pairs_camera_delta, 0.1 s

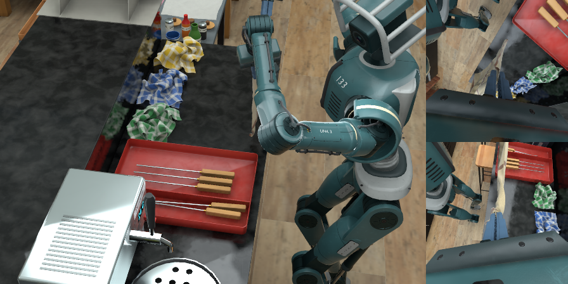R 167 -385 2013, -10 99 7, -96 -8 -25, 2. L 127 -195 1806, 4 48 88, -98 20 -7, 6. Base. Camera 1359, 1 -74 -67

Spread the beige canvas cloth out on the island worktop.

R: position x=+0 y=+0 z=+0 grip=+1 | L: position x=+0 y=+0 z=+0 grip=-1
